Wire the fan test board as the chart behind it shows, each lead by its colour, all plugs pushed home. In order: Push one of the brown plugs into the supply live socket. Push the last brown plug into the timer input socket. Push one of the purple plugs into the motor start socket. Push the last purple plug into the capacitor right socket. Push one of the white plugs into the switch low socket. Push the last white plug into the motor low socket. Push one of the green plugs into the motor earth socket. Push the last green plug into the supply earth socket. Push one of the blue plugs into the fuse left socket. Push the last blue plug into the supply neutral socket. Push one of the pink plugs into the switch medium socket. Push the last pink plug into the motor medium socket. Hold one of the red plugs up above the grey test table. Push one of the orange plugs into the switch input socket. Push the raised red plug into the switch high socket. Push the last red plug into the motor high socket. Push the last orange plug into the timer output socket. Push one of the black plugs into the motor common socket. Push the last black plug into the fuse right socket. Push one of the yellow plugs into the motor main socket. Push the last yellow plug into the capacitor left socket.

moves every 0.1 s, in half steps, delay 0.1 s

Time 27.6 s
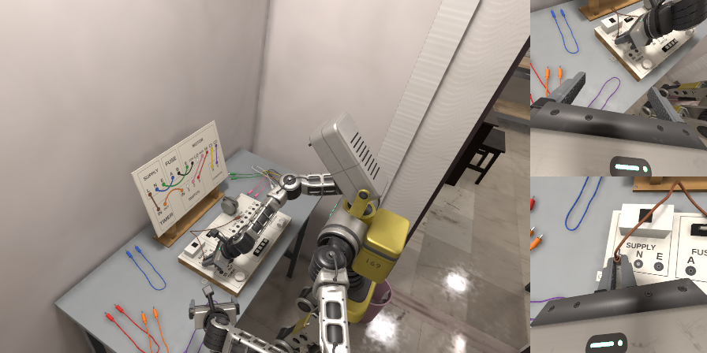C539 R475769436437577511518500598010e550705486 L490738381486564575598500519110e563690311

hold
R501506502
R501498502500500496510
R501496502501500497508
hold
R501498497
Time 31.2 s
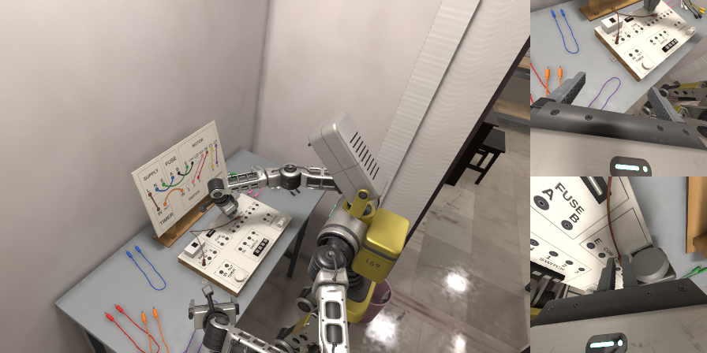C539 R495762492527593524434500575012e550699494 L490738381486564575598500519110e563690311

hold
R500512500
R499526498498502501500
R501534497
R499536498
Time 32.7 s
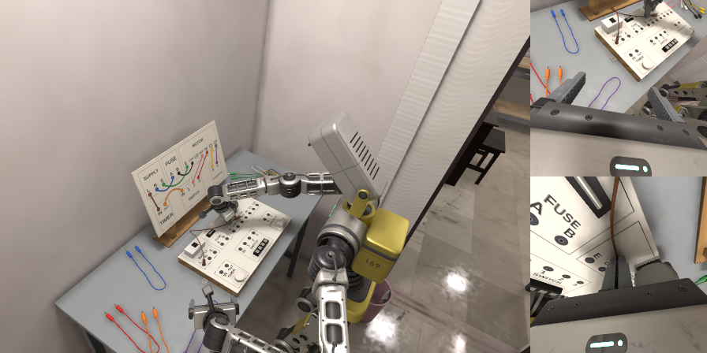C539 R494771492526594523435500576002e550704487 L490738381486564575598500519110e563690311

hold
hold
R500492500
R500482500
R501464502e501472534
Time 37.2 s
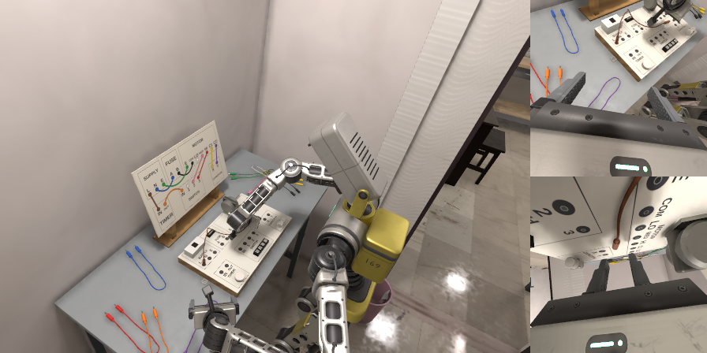C539 R520762496532562572409500541036e551696500 L490738381486564575598500519110e563690311

hold
hold
hold
hold
R501502502500506500485
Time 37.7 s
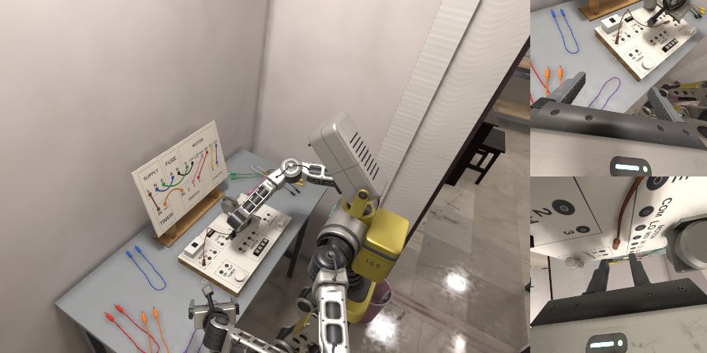C539 R520762496532562572409500541036e551696500 L490738381486564575598500519110e563690311

R501506502500514500500
R501508502500522500500
R502510503500526500500
R502512503500528500500
R502514503500528500500
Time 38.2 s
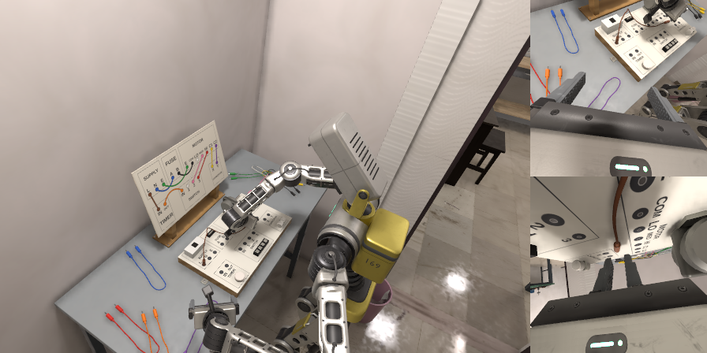C539 R521765497546562564419500558021e551701497 L490738381486564575598500519110e563690311

R501518502500520500500
R500520500500512500500
R500520500
R500516500
R500510500
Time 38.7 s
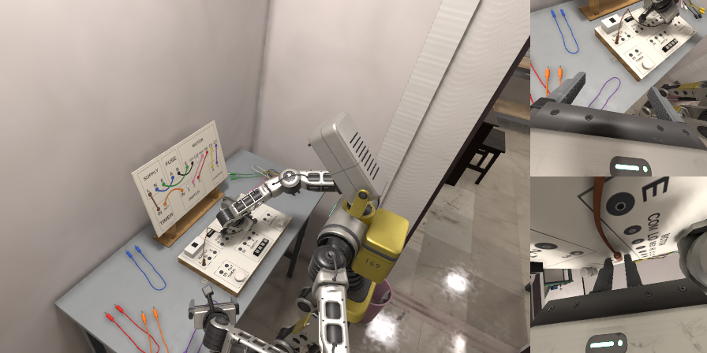C539 R521769497553562559425500567021e551706494 L490738381486564575598500519110e563690311

hold
hold
R500500500501500502479
hold
hold
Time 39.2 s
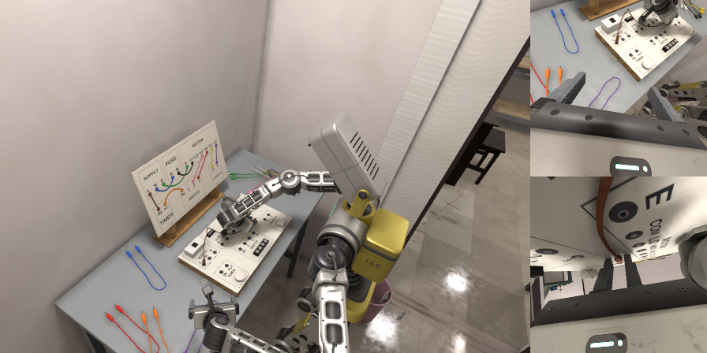C539 R521770497552562559425499567011e551706494 L490738381486564575598500519110e563690311

hold
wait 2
R500492500
R500482500
R500468500
R500458496498502501500e495462512
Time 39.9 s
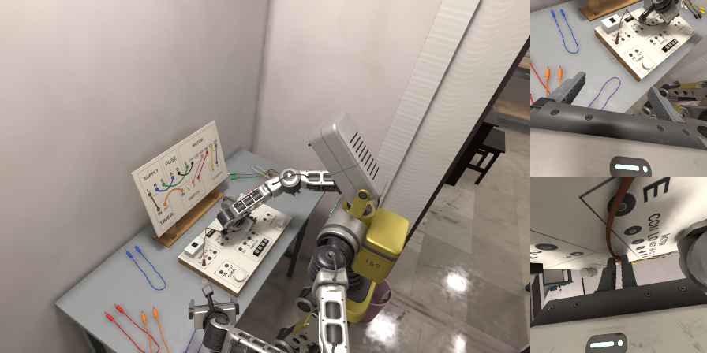C539 R521766497552562559425499566011e551703496 L490738381486564576598500519110e563690311

R496454484492508507500e497454515
R491456468486514512500e500460516
R486464451479522523500e500462521
R480476436474530531500e501460518
R475482422470534537500e503460521
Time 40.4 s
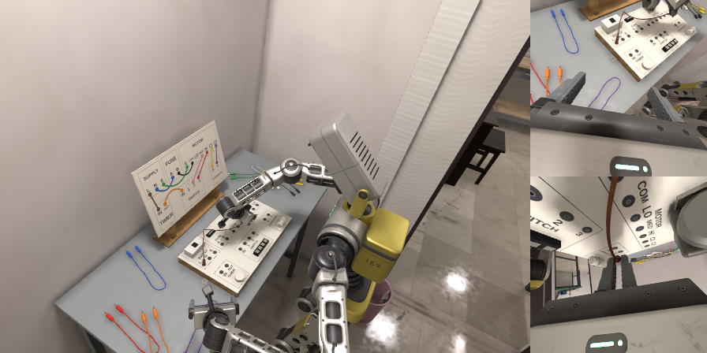C539 R519757489549575545434498575011e550692500 L490738381486564576598500519110e563690311

R471484415471536542500
R471486415473538545500
R469488416474538547500
R467490417477538549500
R463490418483538551500
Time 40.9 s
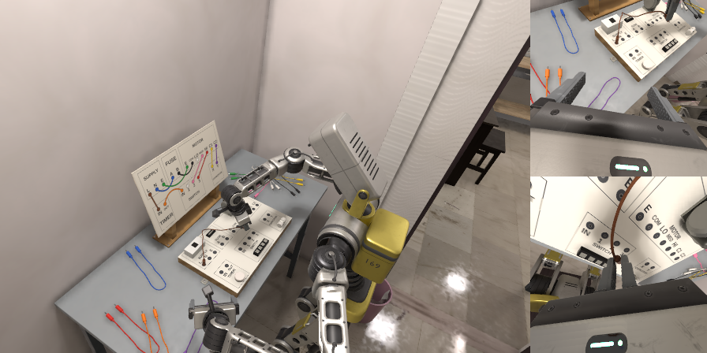C539 R511753467523597511464499593011e553686507 L490738381486564576598500519110e563690311

R462492420487538551500
R462492420490536552500
R463492422494536554500
R464490424496538555500
R466490427500538553500
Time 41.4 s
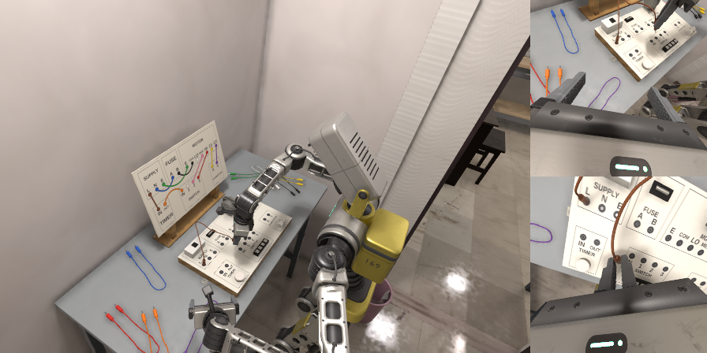C539 R501750446477597502498498600011e552682503 L490738381486564575598500519110e563690311

R468492431503536551500
R471502441505532545500
R476516454506526536500
R485534469504516523500
R491546484502510512500e498596485 Le499500498
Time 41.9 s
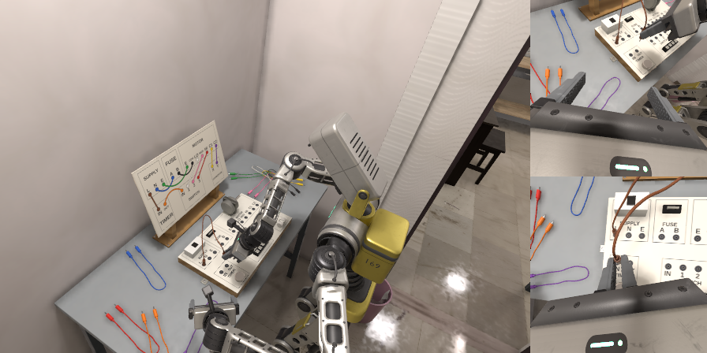C539 R494752430444581516526499596011e549684484 L490738381486564575598500519110e563690311

R497548495501504506500e502608503
R499546503e507570508
R501530502e503530498
R501520502e503518501
R500508500
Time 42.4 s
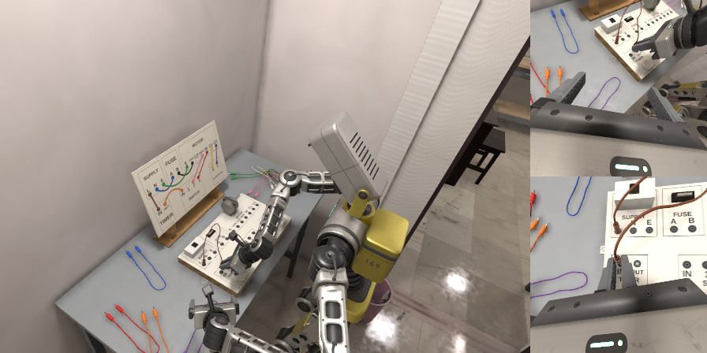C539 R493762429441578518529500596011e549701485 L490738381486564575598500519110e563689311

R500504500
hold
Re503512505
hold
hold
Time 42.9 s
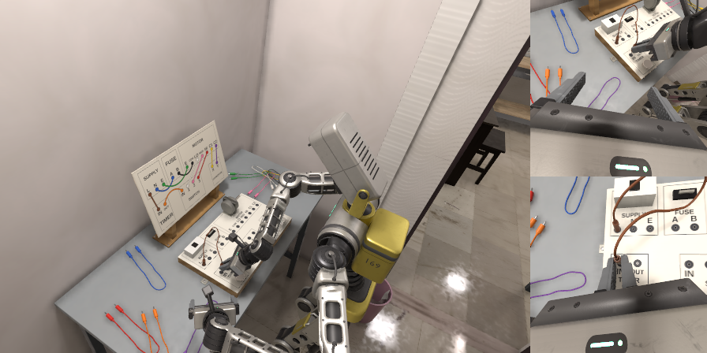C539 R493763429441579518529500596011e550703485 L490738381486564575598500519110e563689311

hold
hold
hold
hold
R500502500
R500506500499500503500
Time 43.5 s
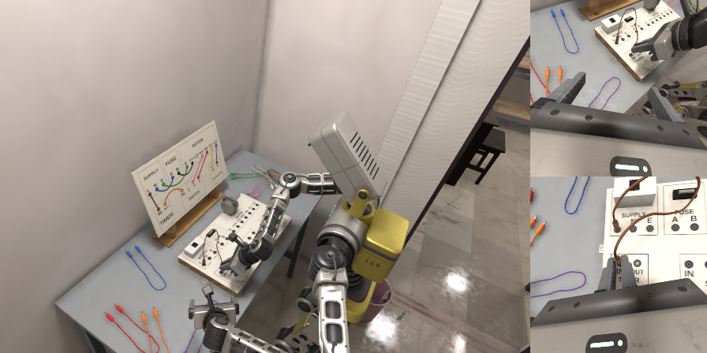C539 R493763429441578518529500596011e550703485 L490738381486564575598500519110e563689311

R502506499
R502506499
R500508500
R500510500e503520498
R500510500e504524500
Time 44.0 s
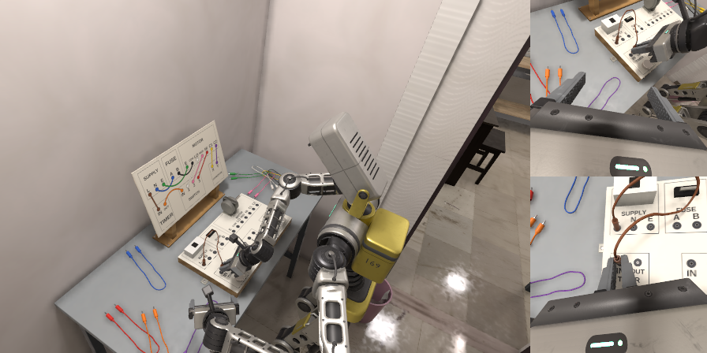C539 R493765429440578518529500596011e550705485 L490738381486564575598500519110e563689311

R500512500e504520500
R500514500e503516498
R500518500
R503522501
R503522501
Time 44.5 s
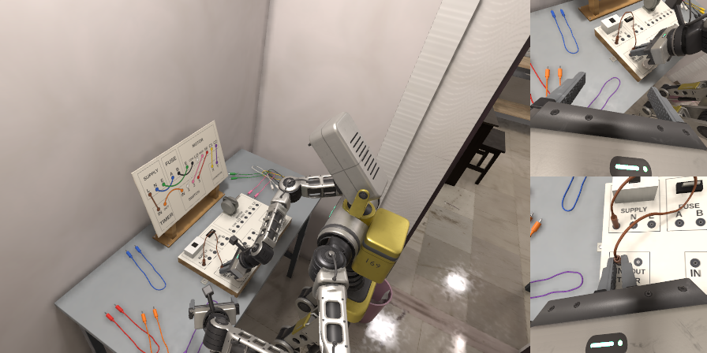C539 R493767429439577518529500596011e551709485 L490737381486564575598500519110e563689311

R503524501
R500522500
hold
hold
R503518501
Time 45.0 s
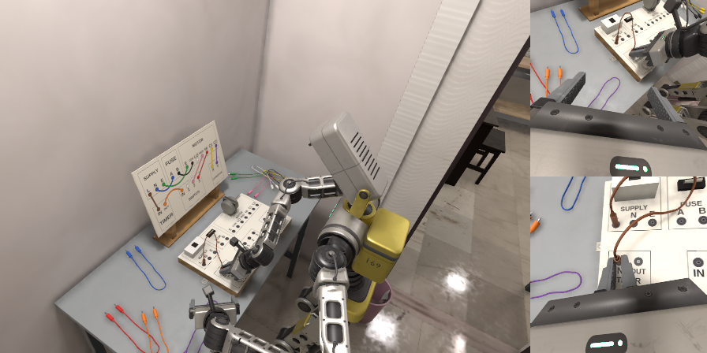C539 R493768429438576519529500596011e551709485 L490738381486564575598500519110e563689311

hold
R503516501 L497502499500500500460
R502508499 L496504497495502498460
R502500499500500496510 L494506494485504497460
R502498499498500497507 L490512487472506495466
R502496499 L488518479460508495500
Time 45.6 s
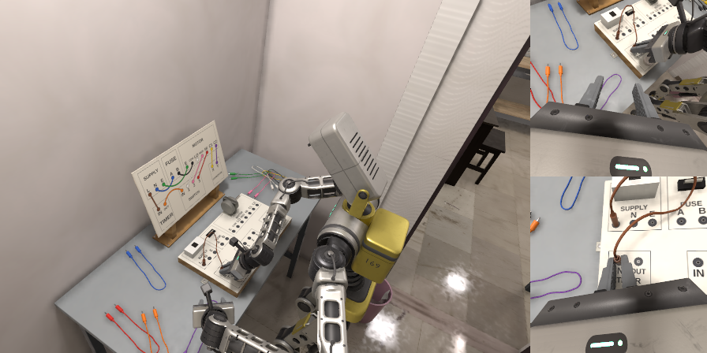C539 R493768429439577518529500596018e551709485 L489739379489572568599500516036e560688311

R501490502 L485524474446512494500
R503482501 L481528470437516494500
R506466499 L476528465433516494500
R510450497500500500518 L477526463432516497500
R508430498e492460511 L477522463431516500500
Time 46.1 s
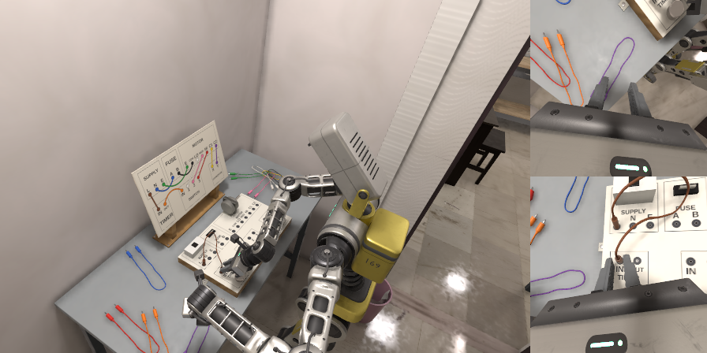C539 R495761429440578518529501596022e550706486 L484746371499598521600500502036e541685316

R509418500501496502500e492452514 L475520464432516502500
R514418513501492502500 L474518462430514502500
R523432528501490502500 L474518462431514504500
R536452551501490502500 L473514465430516507500
R547472568502488503500 L473514465431516509500
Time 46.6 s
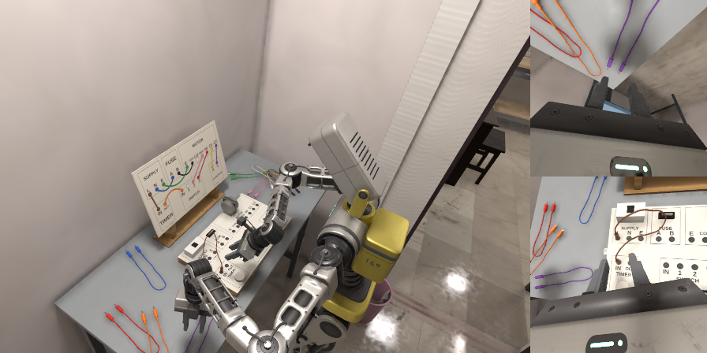C539 R500742434437577514522501597036e550696497 L477750361495591460599501488036e523692326

R549488583502488503500e528488599 L473516469436516508500
R548496594502488503500e540486608 L476522474443514509500e457524542
R545500601501488502500e554490612 L482538480457512508500
R542500603501488502500e566492610 L488552486469508506500
R535500604501488502500e581488611 L495564491483504503500
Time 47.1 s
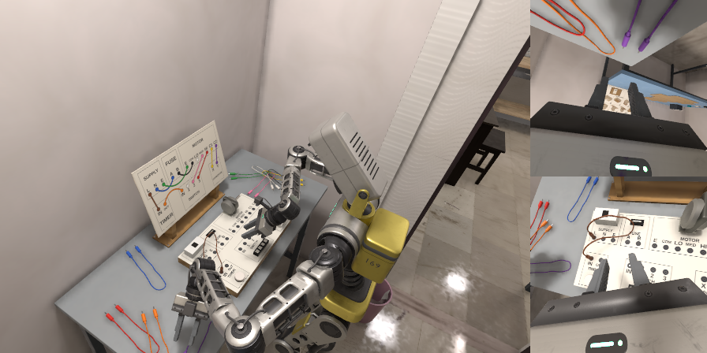C539 R512740459433574507511500599036e562693526 L471759355482564425597500477036e513699337

R530500607499488503500e597486608 L498564497494502501500
R531500609499488503500 L500548500
R535500607502488503500 L500530500
R539498602502488503500 L500514500
R541498601499488503500e643488559 L500506500
